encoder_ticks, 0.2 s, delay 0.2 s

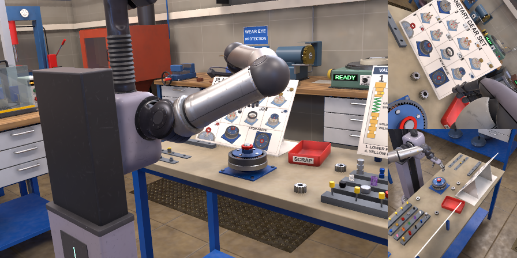R joints 157 66 49 129 -83 -66 45, 416 -146 1019, 0 0 -100, 97 26 0, 81, tips 13 -10 103, 18 89 104, 3 90 105, -11 90 102. Torso joints 675. Base. Camera -599 -863 1268, 71 66 -24, 67 -74 -6
3835,2797,2610,3519,1107,1298,2557,81,13,-10,103,18,89,104,3,90,105,-11,90,102,675,0,0,2048

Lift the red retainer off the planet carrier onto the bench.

3832,2801,2603,3527,1096,1304,2562,81,13,-10,103,18,89,104,3,90,105,-11,90,102,631,0,0,2048
